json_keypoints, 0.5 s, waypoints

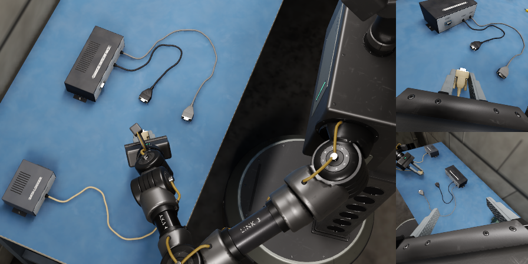R 451 -292 342, 61 40 -68, 74 -60 31, 110. L 533 152 58, 33 -62 -71, -88 -48 1, 30. Base. Camera 295 760 1714, 6 -37 -93, -97 -24 4
{"right": {"points": [377.9, -339.6, 424.1, 403.5, -252.7, 321.9, 499.1, -331.2, 361.8]}, "left": {"points": [493.4, 227.2, 142.7, 511.3, 140.6, 57.8, 555.1, 164.2, 57.5]}, "base": [0.0, 0.0, 0.000]}

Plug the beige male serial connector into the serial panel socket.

{"left": {"points": [516.6, 117.2, 135.5, 586.3, 67.8, 50.6, 596.0, 85.3, 50.6]}, "base": [0.0, 0.0, -0.001]}
